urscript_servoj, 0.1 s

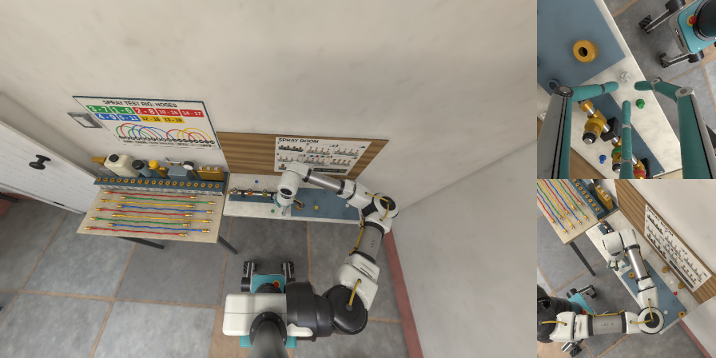R joints 84 39 -80 111 -98 95 134, 454 -77 41, 1 1 -100, -45 89 1, 30, tips 0 -21 200, 18 11 200, -19 11 200. Torso joints 281. Base. Camera 125 -6 979, 47 1 -88, 1 -100 0
servoj([1.4690, 0.6862, -1.3966, 1.9327, -1.7041, 1.6607, 2.3336])
rq_move(211)
set_thumb([0.000, -0.021, 0.200])
set_index([0.018, 0.011, 0.200])
set_middle([-0.019, 0.011, 0.200])
set_torso([0.281])
set_base([0.000, 0.000, 0.0000])

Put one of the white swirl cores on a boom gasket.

servoj([1.4441, 0.7244, -1.4075, 1.9534, -1.7248, 1.6430, 2.3130])
set_thumb([0.000, -0.022, 0.199])
set_base([0.000, 0.000, -0.0006])
